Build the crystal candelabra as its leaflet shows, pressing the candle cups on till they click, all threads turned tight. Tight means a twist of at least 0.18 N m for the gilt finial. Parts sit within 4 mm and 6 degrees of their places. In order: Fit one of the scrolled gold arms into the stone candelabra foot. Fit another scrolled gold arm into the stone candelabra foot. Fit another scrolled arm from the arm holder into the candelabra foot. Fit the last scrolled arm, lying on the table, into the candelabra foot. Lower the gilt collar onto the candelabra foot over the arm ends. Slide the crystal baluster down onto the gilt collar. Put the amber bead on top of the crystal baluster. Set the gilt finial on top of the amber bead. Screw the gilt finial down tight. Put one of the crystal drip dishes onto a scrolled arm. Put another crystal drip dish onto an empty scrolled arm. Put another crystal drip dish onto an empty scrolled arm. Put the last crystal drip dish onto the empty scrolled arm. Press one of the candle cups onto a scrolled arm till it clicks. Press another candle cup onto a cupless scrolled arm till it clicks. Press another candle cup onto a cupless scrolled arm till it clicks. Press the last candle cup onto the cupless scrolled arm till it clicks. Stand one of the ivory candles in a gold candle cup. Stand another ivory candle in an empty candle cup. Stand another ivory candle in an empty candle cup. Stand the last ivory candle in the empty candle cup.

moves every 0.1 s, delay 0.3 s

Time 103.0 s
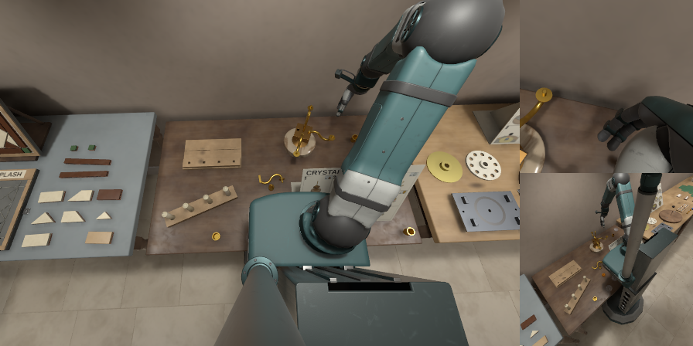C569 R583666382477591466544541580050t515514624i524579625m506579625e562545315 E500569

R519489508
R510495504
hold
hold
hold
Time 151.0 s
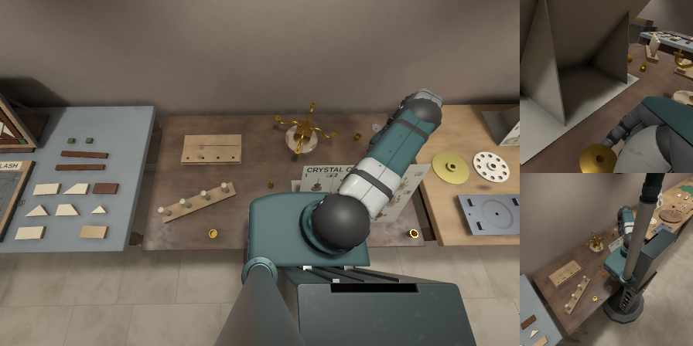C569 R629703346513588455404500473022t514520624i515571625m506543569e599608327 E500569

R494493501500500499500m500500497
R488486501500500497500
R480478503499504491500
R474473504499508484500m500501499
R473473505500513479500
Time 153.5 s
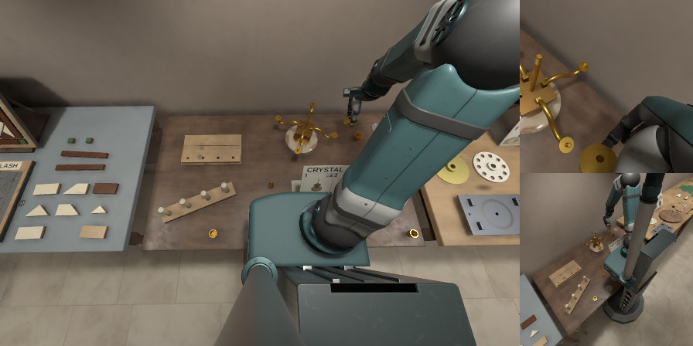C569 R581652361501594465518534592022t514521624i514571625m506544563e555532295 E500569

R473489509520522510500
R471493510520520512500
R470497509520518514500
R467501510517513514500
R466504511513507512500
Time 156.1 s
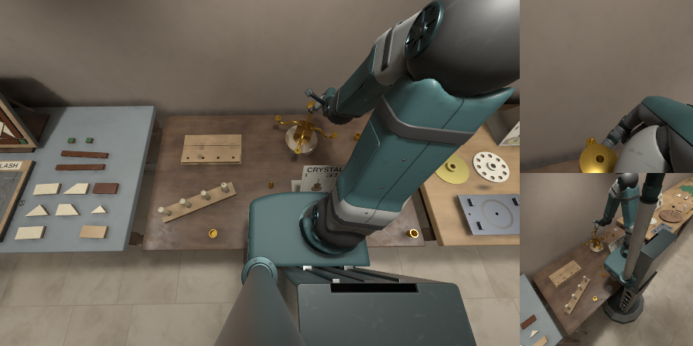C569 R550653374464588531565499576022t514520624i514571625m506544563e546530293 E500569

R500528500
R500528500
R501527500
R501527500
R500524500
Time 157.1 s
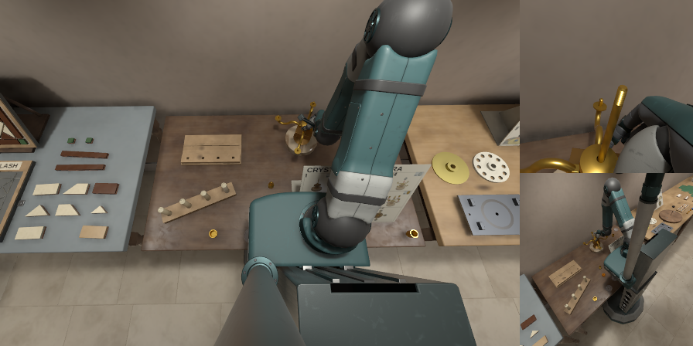C569 R550680374464588531565499576022t513521624i514571625m506544563e550549322 E500569

Rt501515497i502484496
R500500500t500505499i501495499
Rt500499500i500501500
Rt500497500i500503500
Rt500495500i500505500
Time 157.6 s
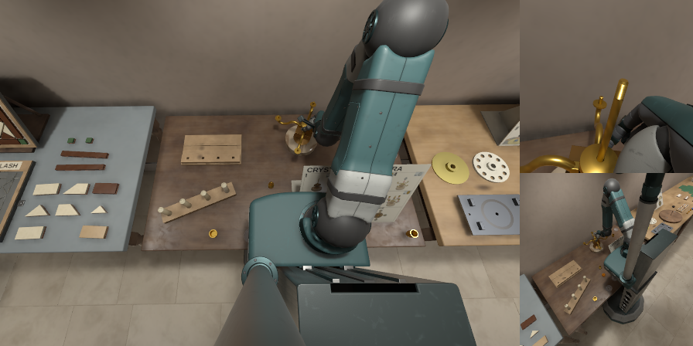C569 R550681374465588531565499576022t514521624i514571625m506544563e551549323 E500569

Rt501483500i501517500m500499505
Rt501486500m500500506
Rt501491500i501510500m500500506
Rm500500506
Rm500500505
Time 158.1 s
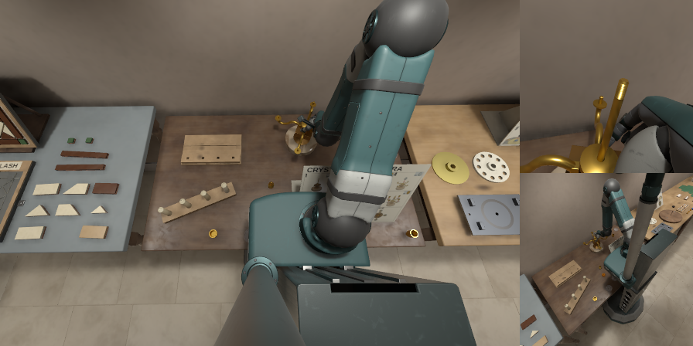C569 R550681374465588531565499576038t514510624i515583626m506544565e551549323 E500569

hold
Rm500500502
R500499500
R500492500
R501484499
R506484497497499498500
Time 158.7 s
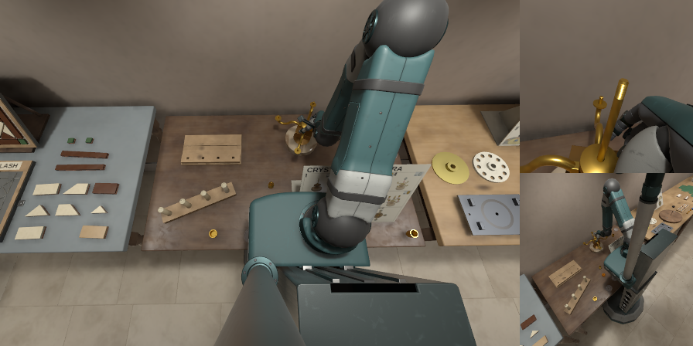C569 R550681374465588531565499576046t515505624i515589626m506544573e551549323 E500569

R511487495495497494500
R514491494493493491500
R515494492491491490500
R517498493490490490500
R518503494490489490500
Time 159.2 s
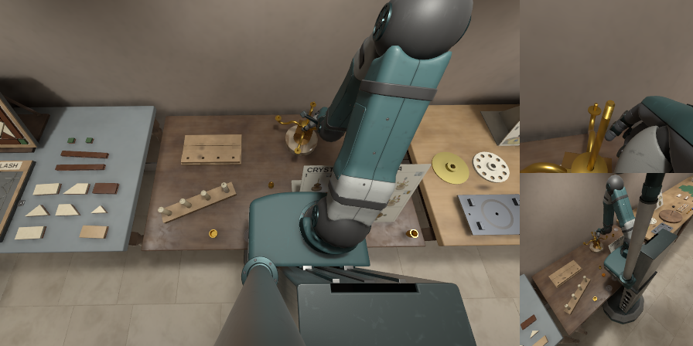C569 R553675373467590527564500577046t515505624i515589626m506544574e551543315 E500569

R519508495489488490500
R518510496489488491500
R516510497491489492500
R515510498492490493500
R513510498494493495500
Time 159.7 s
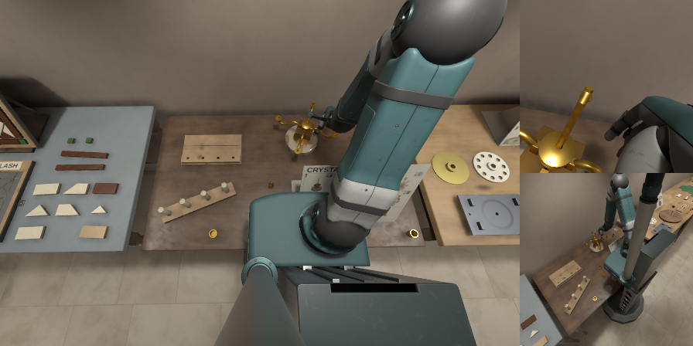C569 R562676368482598505548504588046t515505624i515589626m506544574e553540311 E500569

R511509498496496497500
R507505499
hold
hold
hold
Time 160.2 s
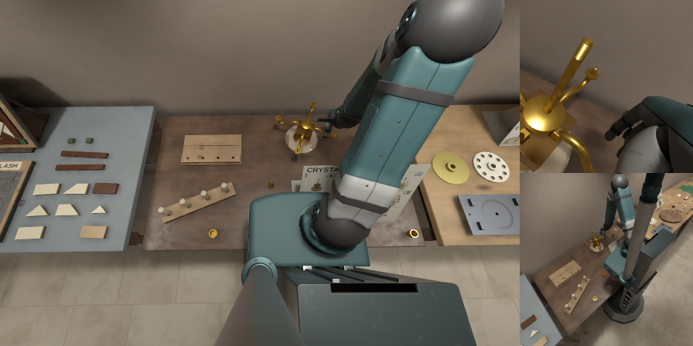C569 R569681366493599490535512593046t515505624i515589626m506544574e557543314 E500569

Rm500500501
Rt500496501i502505501m499501512
Rt500490500i505511500m498509532
Rt500485499i506512499m499538547
Rt500487498i507512498m501560538
Rm502547520
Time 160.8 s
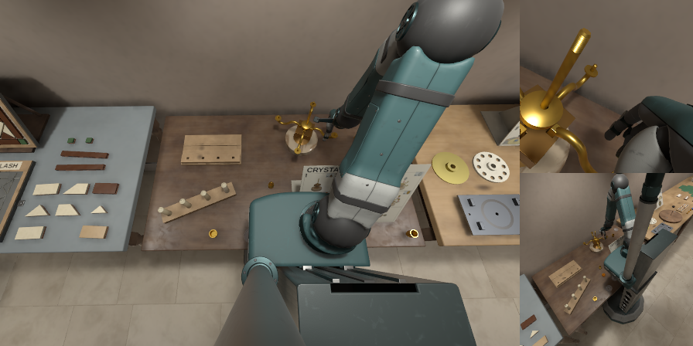C569 R570681366493599490535512593050t515503625i516592626m506543581e558543314 E500569

Rm502529503
Rm501512500
hold
Rm500504500
hold
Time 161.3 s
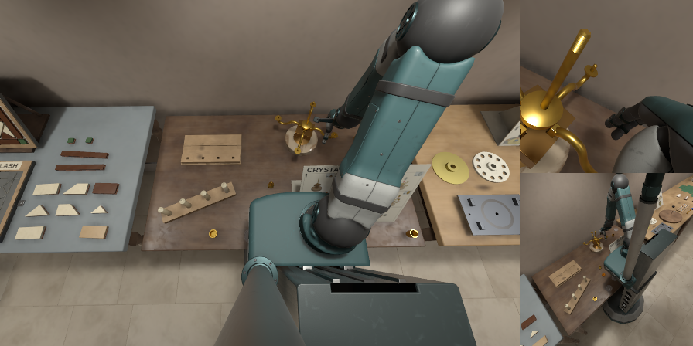C569 R570681366493599490535512593096t515489623i524606624m506599626e558543314 E500569

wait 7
R508501497499501500500t500508502i500493502m500495500
R517501494498501499500t500517502i500485502m500488500
R525502491494496496500t500516501i500486501
R531502488489489494500i500490500m500488500
R532503488485482493500t500499500i500502500m500499500
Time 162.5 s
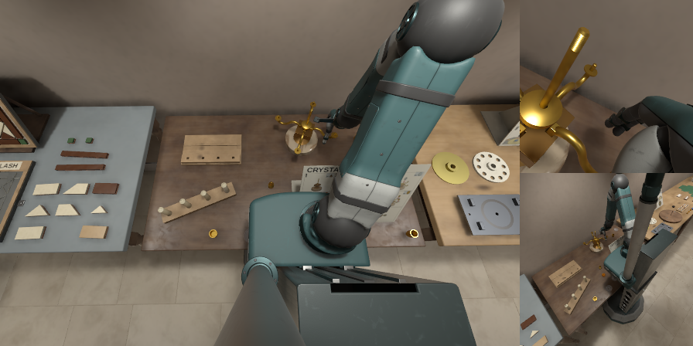C569 R571681366493599489535513593096t515489623i524605624m507606625e558543314 E500569

R531504489483477494500t500508500i499497500m500493500
R529505490483475495500t500503500i500501500m500499500
R529506489484474497500t501512500i500495500m500495500
R530506489484473499500t501515499i500494500m500494499
R530507488485473500500t500496500i500498500m500498500
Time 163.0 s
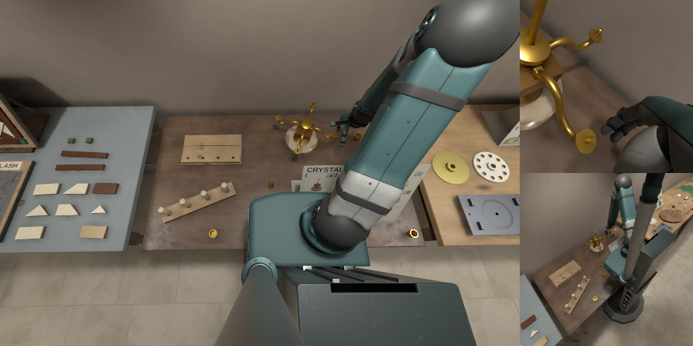C569 R586683359508595469515530594074t515504625i524593626m506593626e565545313 E500569

R530508488486472502500i500500499
R529508488487472504500
R529508489488472506500
R530508489489472508500
R530508488490472509500
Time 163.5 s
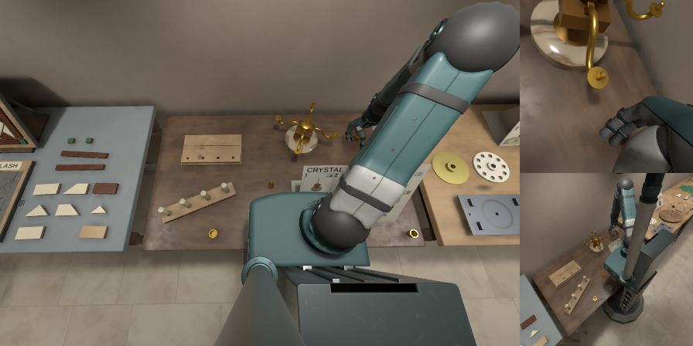C569 R602686352529583453471555578062t515510625i524587626m506587625e574552316 E500569

R530508488491473511500
R530507488493473513500
R531506489494473514500
R531506489496473516500
R531506489497474517500
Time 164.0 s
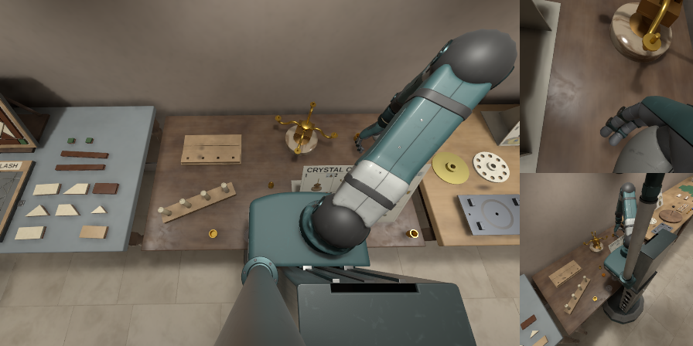C569 R619690346541579455430559540067t515506625i524588625m506588625e586562319 E500569

R531506489499476518500
R531506489501477519500
R532507489502481517500
R532509490503487514500
R525509492502494509500
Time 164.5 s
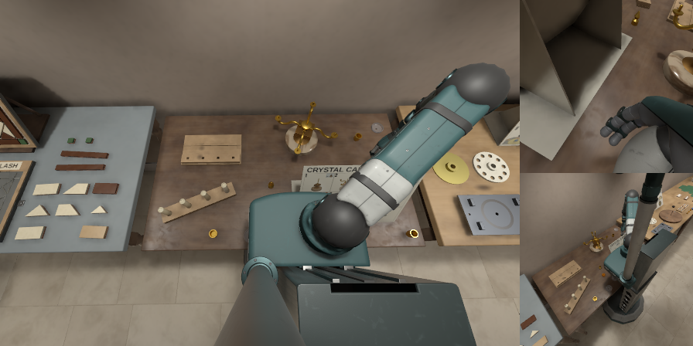C569 R635694340536588467407538500067t515506625i524588625m506588625e599577317 E500569

R516508496
R507505500
R501502501500500500500
hold
hold
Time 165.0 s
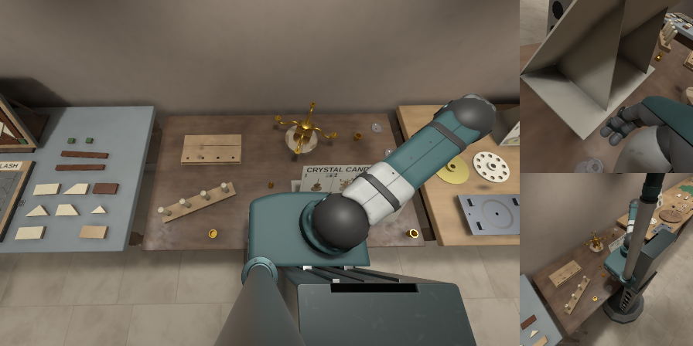C569 R650698334519596478404514478067t515506625i524588625m506588625e609593313 E500569

hold
hold
R499510500t500504500i500494500m500495500
R497521501
R497525501i500494500m500495500
R498522501t500504500i500495500m500495500
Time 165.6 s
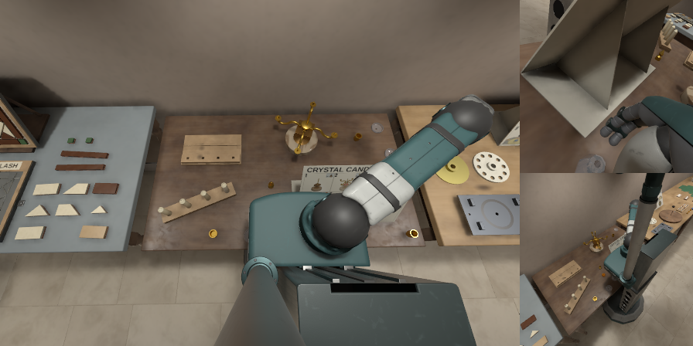C569 R651699334519596478404514478067t515506625i524588625m506588625e609594313 E500569

R499516500501499500500i500495500m500495500
R500510500t500504500i500495500m500495500
Rt500504500i500495500m500495500
R500501500t500504500i500495500m500495500
Rt500504500i500495500m500495500
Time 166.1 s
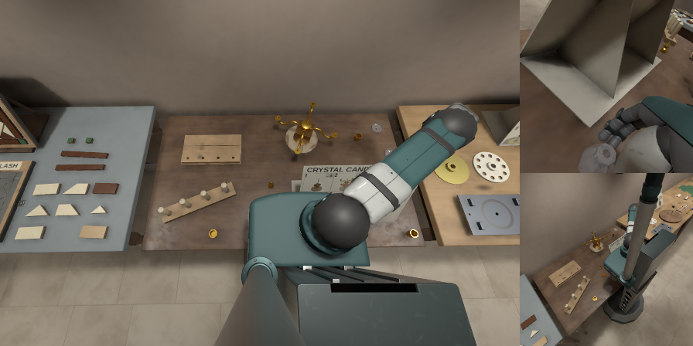C569 R650709334519596477404514477056t515510625i524580625m506581626e610602314 E500569

R500500500t500505500i500496500m500494500
Rt500505500i500496500m500494500
Rt500505500i500496501m500494500
Rt500505499i500496500m500500499
Rt500500499i500495500
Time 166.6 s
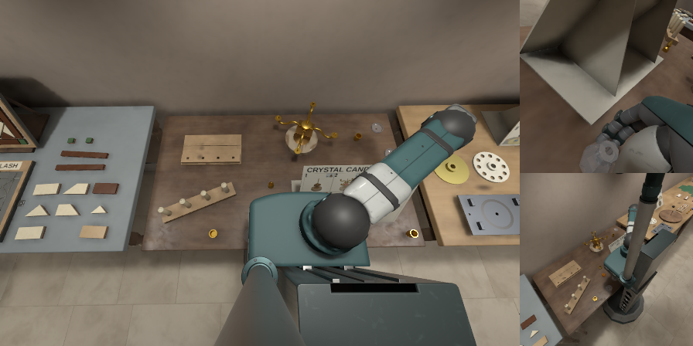C569 R650711335519596478404514477041t515516625i524572625m506573626e610603314 E500569

R500497500t500502499i500498499m500498499
R500494500t501508499i499495499m500494499
R500489500t501514498i499494498m500492498
R500486500t501512499i499495499m500495499
R500485500t501512498i499494498m500495498
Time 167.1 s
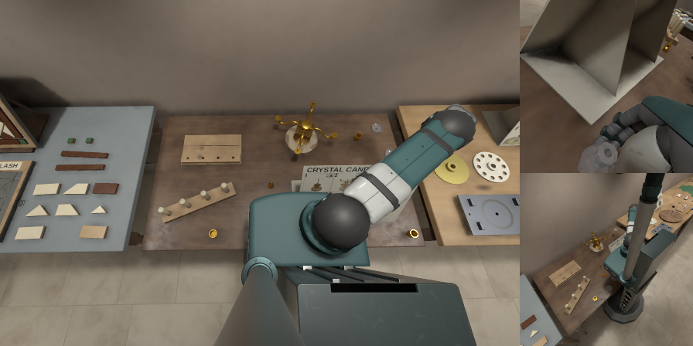C569 R650711334519596478404514477037t515518624i524569626m506571625e610603314 E500569

R499487500t501514498i499493499m500494499
R499492500t501515497i499492498m500493498
R500497500t501517497i499491498m500492498
hold
hold
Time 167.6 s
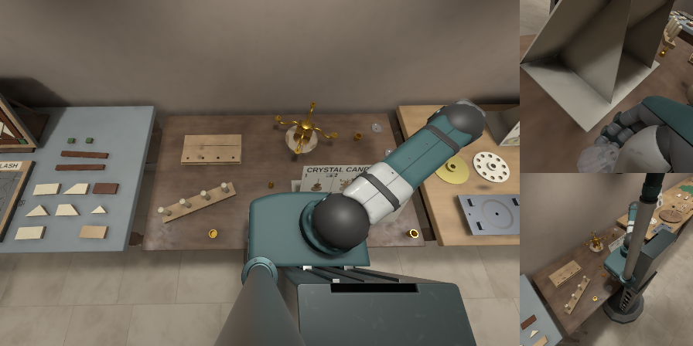C569 R650705334519596478404514477033t515520624i524568625m506568625e610597314 E500569

R493494502500500499500
R485488505499500498500
R474480509499502495500
R467475511498505491500
R462471513498512485500
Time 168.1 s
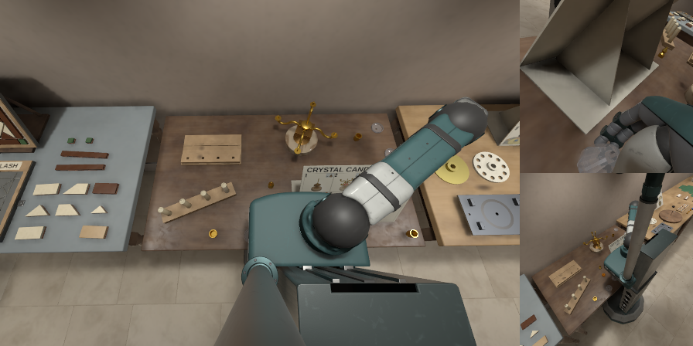C569 R649703335520596478404514477033t515520624i524568626m507568625e609595314 E500569

R460470513499519481500
R459469514501523480500
R460470513503525481500
R462470513505526483500
R463469513507527484500
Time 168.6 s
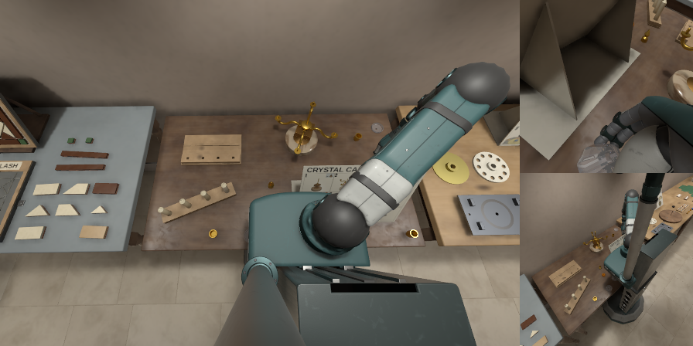C569 R632690341535589471407535492033t515520624i524568626m507568625e595572318 E500569

R463469514509527486500
R463469514510528488500
R463469514512528491500t502516497m499492497
R463469514513528493500
R463469514514528495500
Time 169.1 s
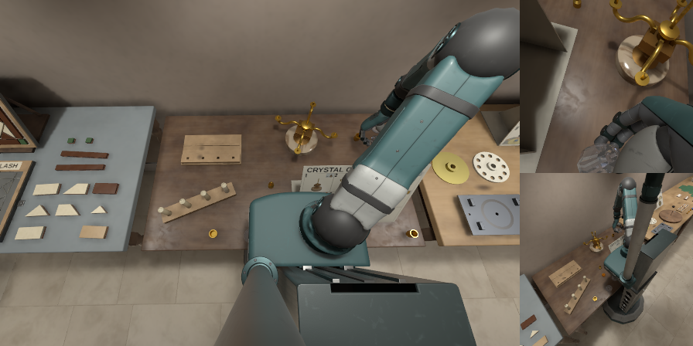C569 R611673349545580460429560538033t515520624i524568626m507568625e575549313 E500569

R463470515515528498500
R462471515516528500500
R460472515517527502500
R459474515518526505500
R457478516518525507500
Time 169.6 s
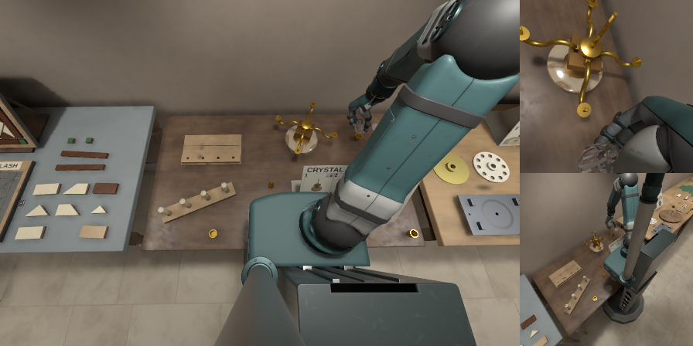C569 R591657357533585459468551580033t516520624i524568626m506568625e559535300 E500569

R455483517518523510500
R455489518517520511500
R456496518514513510500
R460502517509505508500
R470506513505501505500
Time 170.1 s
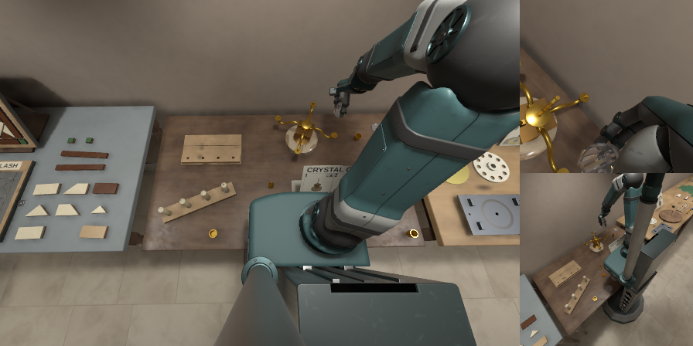C569 R571645365512596476504524597033t516520624i524568626m506568625e548528285 E500569

R480508509502499502500
R490506504
R496502501500499500500
hold
hold
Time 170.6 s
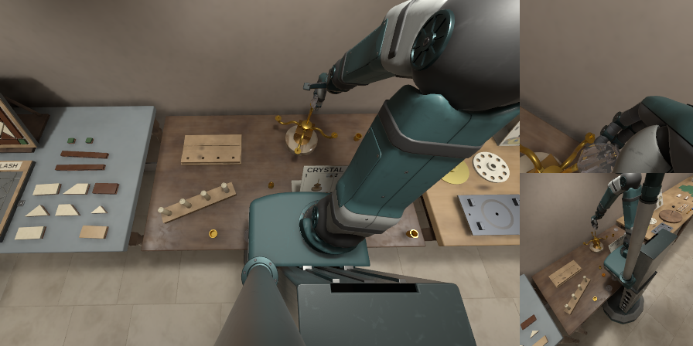C569 R551645374496600494516507598033t516520624i524568626m506568625e545528287 E500569

R500502500500501501500
R500504500
R500504500
R500503500
R500503500
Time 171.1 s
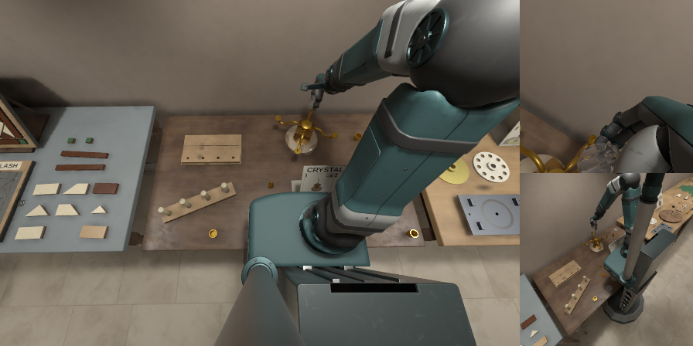C569 R550646374496600494516507599033t516520624i524568626m506568625e544529288 E500569

R500503500
hold
hold
hold
hold
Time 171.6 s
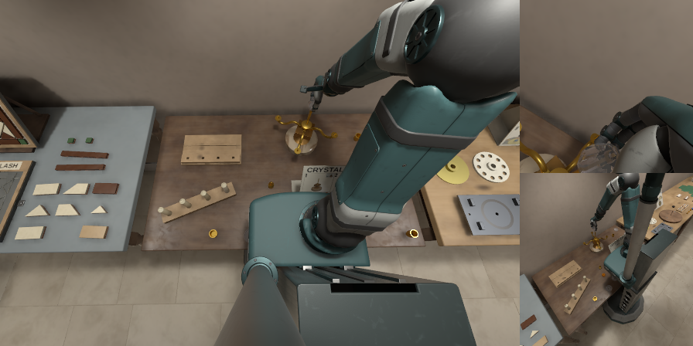C569 R550649374495600494516507598033t516520624i524568626m506568625e545529289 E500569

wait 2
R500507500
R500515500
R500521500t500516497m500492497
R500524500500501501500
R500525499
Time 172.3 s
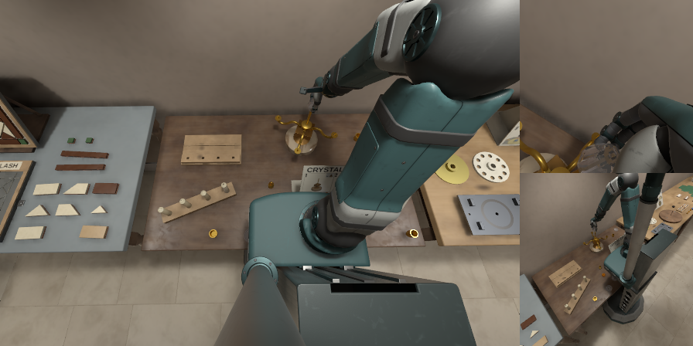C569 R550651375495600494516507598033t516520624i524568626m506568625e545530291 E500569

R500526499
R500526500
R500525500
R500521500500501500500
R500516499
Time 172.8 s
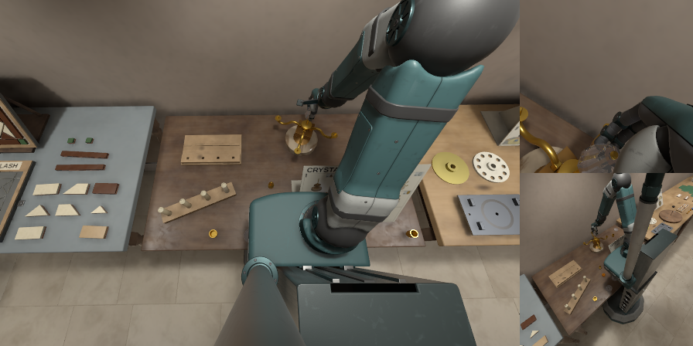C569 R550664374495600494517507598033t514520624i524568625m506568625e546534301 E500569

R500509499
hold
R500500500500500500500
R500499500
hold
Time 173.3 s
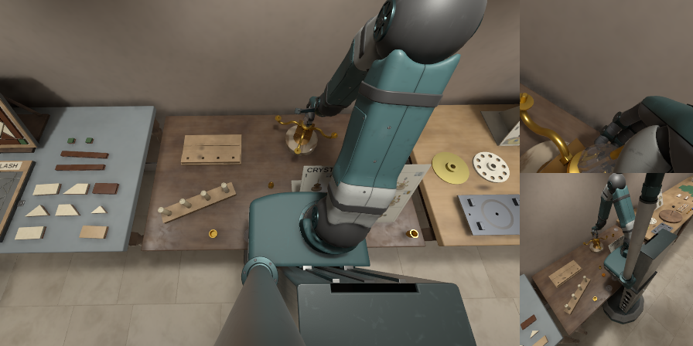C569 R550672374494600494518507598033t514520624i524568625m506568625e547539310 E500569

hold
hold
Rt502516497
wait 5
Rt501508499i499496499m500496499
Rt499500500i500499500m500499500
Rt500498500i500502500m500502500
Rt500496500i500504500m500504500
Rt501491500i500513500m500512500
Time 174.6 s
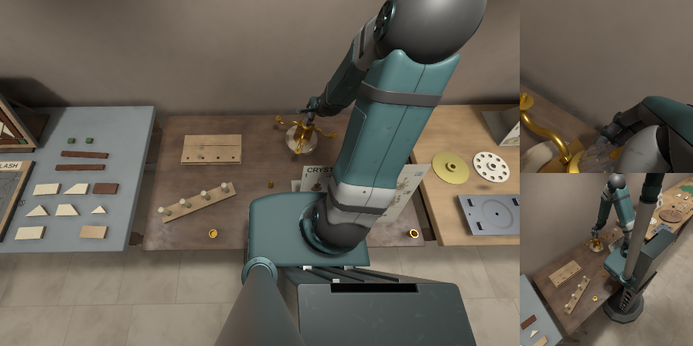C569 R550672374494600494518507598033t515520625i524568626m506568625e547539310 E500569

Rt501487500i500516500m500517500
Rt500492500i500512500m500513500
Rt500497500m500506500
Ri500501500
hold
